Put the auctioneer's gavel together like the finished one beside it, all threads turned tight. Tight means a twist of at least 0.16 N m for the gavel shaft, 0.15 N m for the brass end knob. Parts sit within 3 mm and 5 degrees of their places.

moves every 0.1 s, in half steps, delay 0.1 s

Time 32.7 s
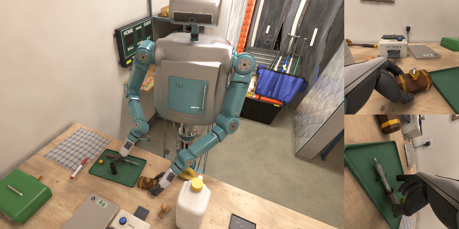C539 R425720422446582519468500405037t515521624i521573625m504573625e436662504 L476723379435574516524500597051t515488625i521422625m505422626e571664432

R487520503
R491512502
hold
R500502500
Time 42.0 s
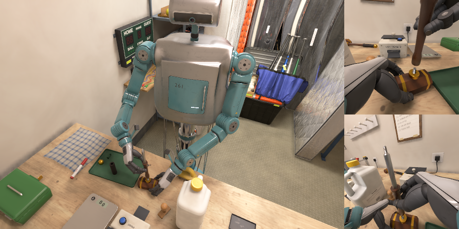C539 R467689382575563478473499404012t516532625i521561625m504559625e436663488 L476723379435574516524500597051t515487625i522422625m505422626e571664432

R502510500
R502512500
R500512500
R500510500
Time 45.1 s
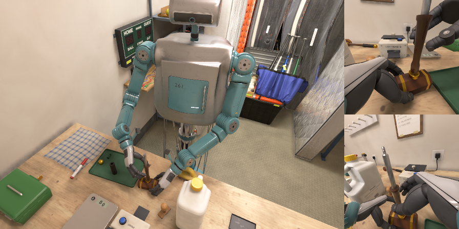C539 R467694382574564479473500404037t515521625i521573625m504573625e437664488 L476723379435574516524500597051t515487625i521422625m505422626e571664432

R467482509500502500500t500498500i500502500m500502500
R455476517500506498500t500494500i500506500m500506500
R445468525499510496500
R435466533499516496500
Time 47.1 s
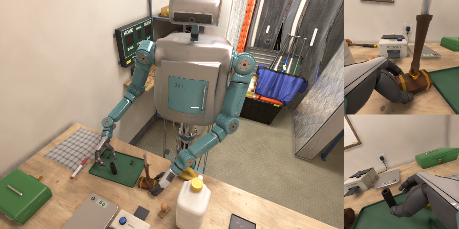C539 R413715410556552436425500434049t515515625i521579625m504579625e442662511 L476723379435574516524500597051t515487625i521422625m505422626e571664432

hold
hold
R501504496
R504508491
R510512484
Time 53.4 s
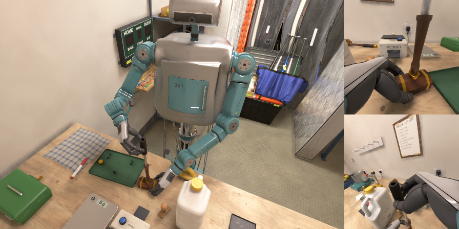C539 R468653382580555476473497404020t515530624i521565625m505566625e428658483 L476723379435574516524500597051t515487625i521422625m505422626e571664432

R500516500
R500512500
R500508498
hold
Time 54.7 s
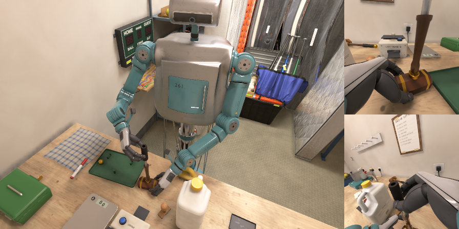C539 R468664382580555476473497404020t516530624i521564625m504565625e431660487 L476723379435574516524500597051t515487625i521422625m505422626e571664432

R500542500
R500534500
R500526500
R500516500500500502500
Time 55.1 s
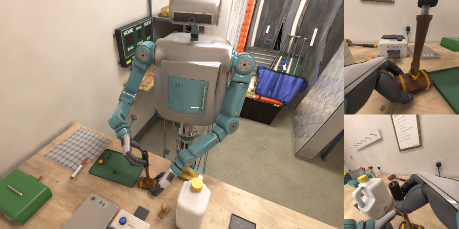C539 R468673382580555476473497404020t516530624i521565625m504565625e433662489 L476723379435574516524500597051t515487625i521422625m505422626e571664432

R500508500t500511497i500493498m500497499
Rt500504499i500498499m500499499
Rt500499500i500501500m500501500
Rt500498500i500501500m500501500
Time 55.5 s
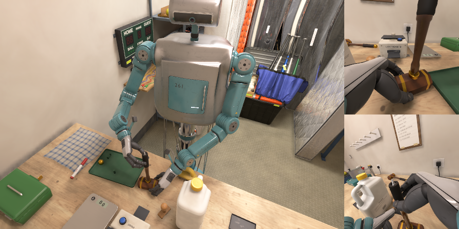C539 R468675382579556476473496404021t516529624i521565625m504566625e433662489 L476723379435574516524500597051t515487625i521422625m505422626e571664432

Rt500498500i500501500m500502500
Rt500498500i500502500m500503500
Rt500493500i500506500m500506500
Rt500490500i500510500m500508500
Ri500507500
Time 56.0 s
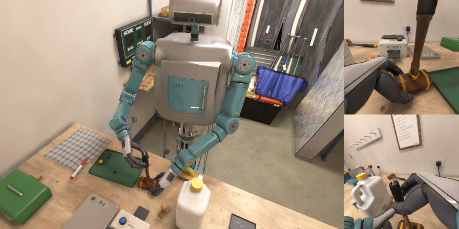C539 R468675382579556476473496404031t516524624i521570625m504571625e433662489 L476723379435574516524500597051t515487625i521422625m505422626e571664432

hold
Rt499498500
hold
R498500500t500498500i500503500m500502500
R494498501t500492500i500508501m500508501
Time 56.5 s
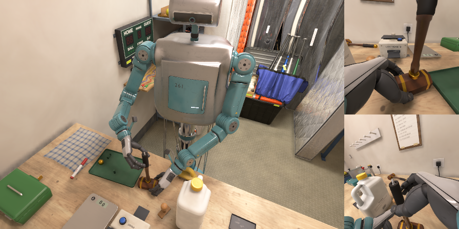C539 R468675382579556476473496404043t515517624i521576625m504576625e433662489 L476723379435574516524500597051t515487625i521422625m505422626e571664432

R485494503t500491500i500509501m500509501
R476490507i500507500
R469488510m500503500
R465486509
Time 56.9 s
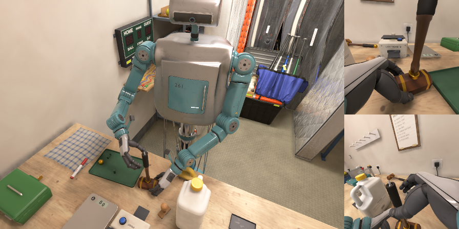C539 R465674383579556476473496404060t515509624i521584626m504584626e431661490 L476723379435574516524500597051t515487625i521422625m505422626e571664432

R465484509
R472488506
R483492504
R491496502
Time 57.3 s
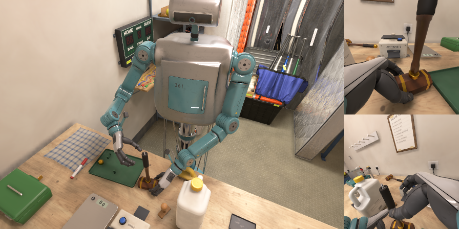C539 R458671385579556476473496404062t515508624i521586625m504585626e427658492 L476723379435574516524500597051t515487625i521422625m505422626e571664432

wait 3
Rt500498501i500503501m500501500
Rt500492501i501510501m501507500
Rt500485500i502512501m501514501
Rt500483498i503515498m502518500
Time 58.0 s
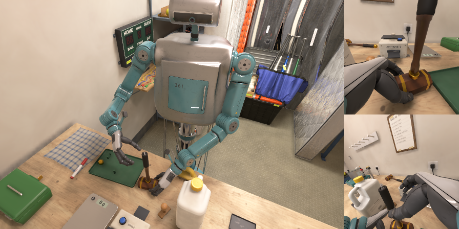C539 R457671386579556476473496404068t515505625i521590626m504587626e426658492 L476723379435574516524500597051t515487625i521422625m505422626e571664432

Ri502510498m502514499
Rt500494498m501508499
hold
hold
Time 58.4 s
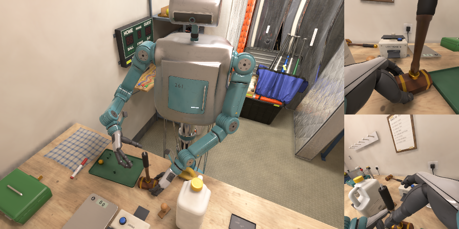C539 R457671386579556476473496404096t515489623i524605624m506605625e426658492 L476723379435574516524500597051t515487625i521422625m505422626e571664432

R491504504502500502500t500507501i500498501m500497500
R479508510502498509500t500513502i500492501m500492500
R464512517505496515500t500516501i500489501m500489500
R450518524505494522500t500513500i500488500m500488500
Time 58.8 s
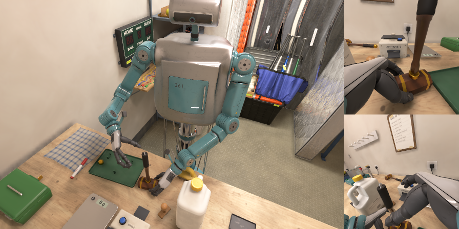C539 R455672387578558477474496404093t515494624i524602625m506603625e425657493 L476723379435574516524500597051t515487625i521422625m505422626e571664432

R438526531508492530500t500511500i500489500m500488500
R430530538509492535500t500507500i500489500m500488500
R426534539509492535500t500509500i500489500m500488500
R424538539508492537500t500504500i500501500m500501500
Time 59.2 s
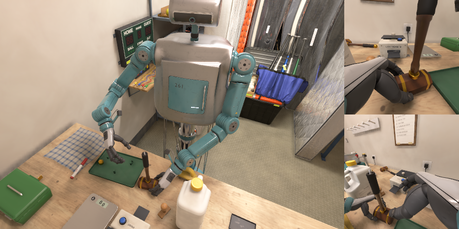C539 R442677394565574484480497402063t515509624i524587626m506588626e417651497 L476723379435574516524500597051t515487625i521422625m505422626e571664432

R424544537506492536500t500509500i500501500m500500499
R426546537506490536500t500502500i500496500m500495500
R428550539506490536500i500496500m500495500
R428552539504492536500i500496500m500495500
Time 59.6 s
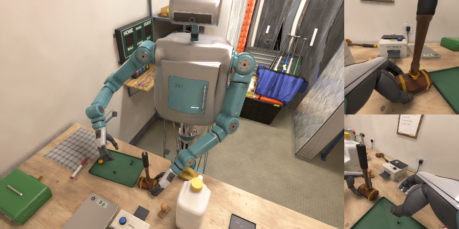C539 R427686402547588491486498401053t515516624i524585626m506585625e411644502 L476723379435574516524500597051t515487625i521422625m505422626e571664432

R428556537504492536500t500502500m500499500
R429558536504492536500t501509499i500496499m500497499
R435560535503492531500t500501500i500499500m500499500
R444560531502492529500t500497500i500499500m500499500
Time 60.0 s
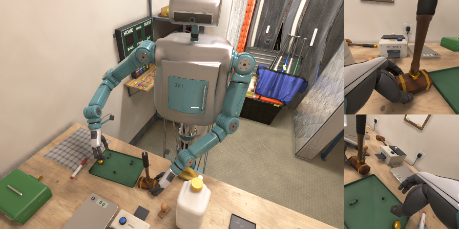C539 R409699412519598498493499400045t515519624i524579626m506579625e409640507 L476723379435574516524500597051t515487625i521422625m505422626e571664432

R458556524501494523500
R470546516500496516500i500499500
R482532508
R493520503501500504500
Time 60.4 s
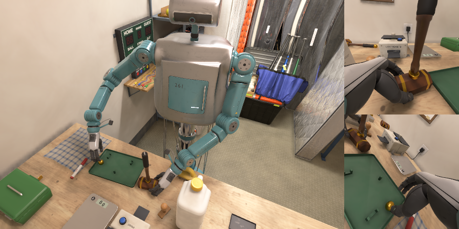C539 R399710417503600500498500400046t515517624i524578626m506578625e410641508 L476723379435574516524500597051t515487625i521422625m505422626e571664432

R500510500
R500502500500500500500
R500500500
hold
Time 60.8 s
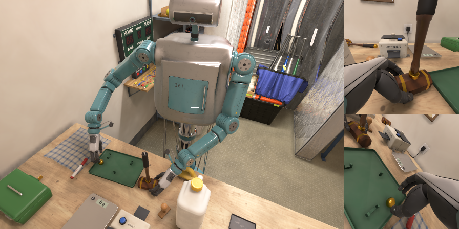C539 R397714418500600500499500400047t515516624i524578626m506578625e410642508 L476723379435574516524500597051t515487625i521422625m505422626e571664432

Lt500481497i500512499m500507498
R500506498 Lt501470493i500519497m500511497
R498514498 Lt501465491i500522495m500513496
R498522498 Lt501464491i499523495m500514497
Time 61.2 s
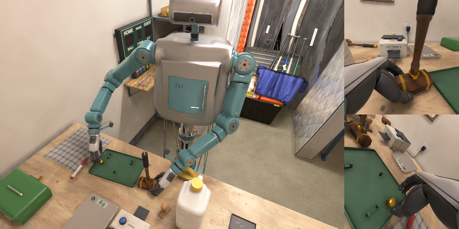C539 R397714418500600500499500400047t515516624i524578626m506578625e411642508 L476723379435574516524500597050t515487624i521422626m505422625e571664432

R498530498
R498536498
R497538497
R498532500
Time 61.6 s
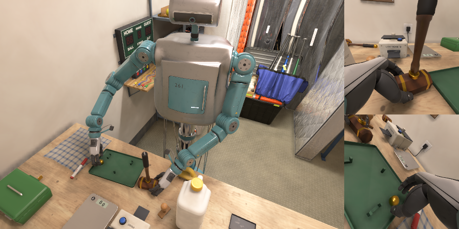C539 R397722418500600500499500400047t515516624i524578626m506578625e412645505 L476723379435574516524500597049t515487625i521423625m505422626e571664432

R500524500
R500516500
R500508500
hold
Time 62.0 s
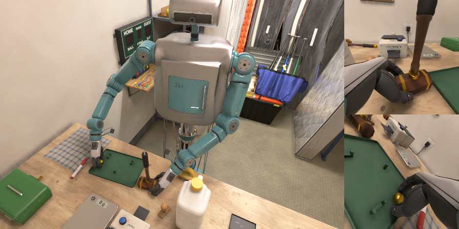C539 R397726417500600500499500400047t515516624i524578626m506578625e414647503 L476723379435574516524500597049t515487625i521423625m504422626e571664432

R500502500
Rt500503500i500497500m500498500
Rt500508500i500491500m500492500
Rt500512500i500488500m500488500
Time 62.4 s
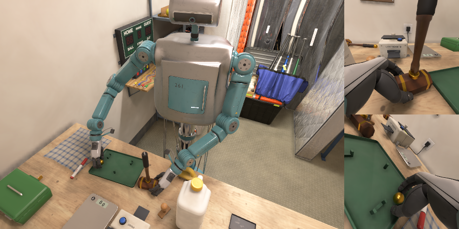C539 R397727418500600500499500400044t515517624i524576626m506577625e414647503 L476723379435574516524500597049t515487625i521423625m504422626e571664432

Rt500511500i500489500m500488500
Rt500503500i500494500m500495500
Rt500499500i500499500
Rt501510497i499495498m500496498
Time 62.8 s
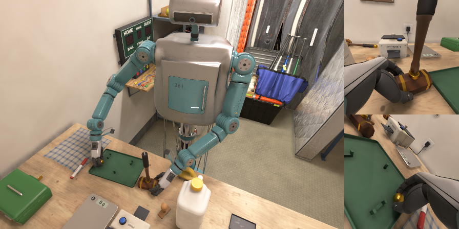C539 R397726417500600500498500400024t515526625i524566626m506566625e414647503 L476723379435574516524500597049t515487625i521423625m504422626e571664432

Rt502522493i498490496m500491496
Rt503527491i498487496m500488495
R500494500
R500488498t502525491i498486496m499487495
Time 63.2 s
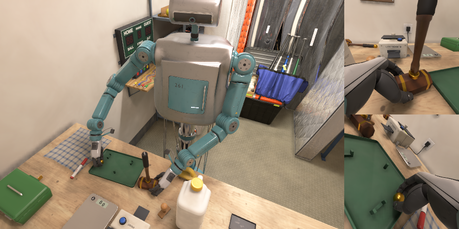C539 R397726418500600500498500400021t516529624i524565625m506565625e414647503 L476723379435574516524500597049t515487625i521423625m504422626e571664432

R505476497500496500500t502524491m499488495
R509466496500494500500t502522492i498487496m499489496e492490510
R521450490500488500500t501520493i498488496m500490496e488486510
R532438485500480500500t501518495i498489497m500491497
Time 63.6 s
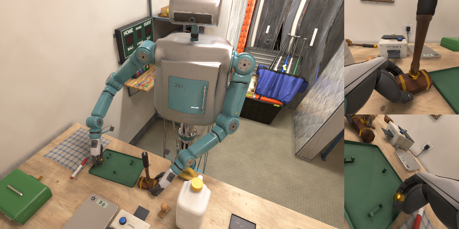C539 R398720417500600500502500400020t516529624i524565625m505565625e413645505 L476723379435574516524500597049t515487625i521423625m504422626e571664432

R546430477500474500500t501517495i499490497
R555424473500468500500t501516495m500492497
R562422471500464498500t501515495i499491497
R562422471500464498500t501514496i498492498m500493498
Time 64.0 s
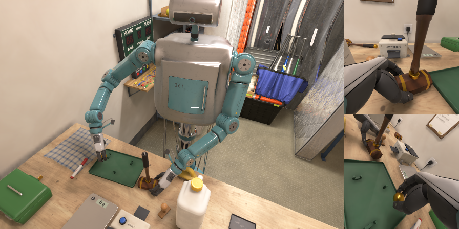C539 R409705412499600500523500403021t515529624i525564625m506565625e408640504 L476723379435574516524500597049t515487625i521423625m504422626e571664432

R564424469500464500500
R564426469500462500500t501516495i498491497m500493497
R564428469500462498500
R565430467500462498500
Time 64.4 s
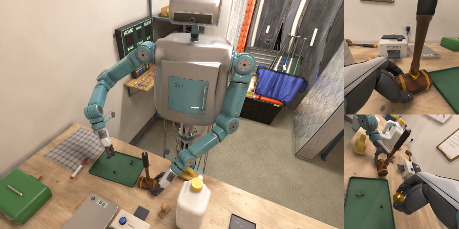C539 R421690406499600500546500411021t515528624i524565625m505565625e404637497 L476723379435574516524500597049t515487625i521423625m504422626e571664432

R565432467500462498500
R564432469500462500500t501518495i498490497m500492497
R564436469500462500500
R564438469500464498500
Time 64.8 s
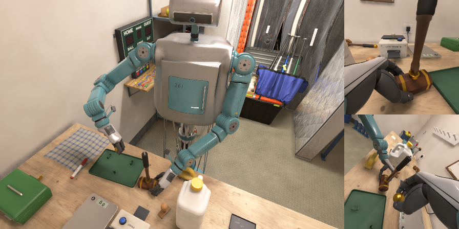C539 R436673398499600500572500430021t515528624i524564625m505564625e404637484 L476723379435574516524500597049t515487625i521423625m504422626e571664432

R564440469500464498500
R566442469500462500500
R565444467500462500500
R565448467500464500500
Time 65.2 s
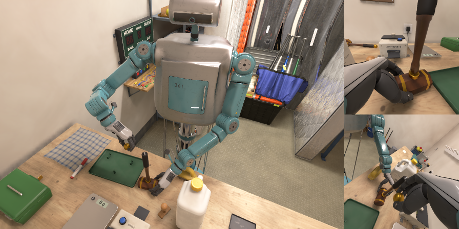C539 R450660391500600500588500453021t515528624i524564625m505564625e408636466 L476723379435574516524500597049t515487625i521423625m504422626e571664432

R564450469500464498500
R562454471500464498500
R553466475500468500500
R544480479500476500500
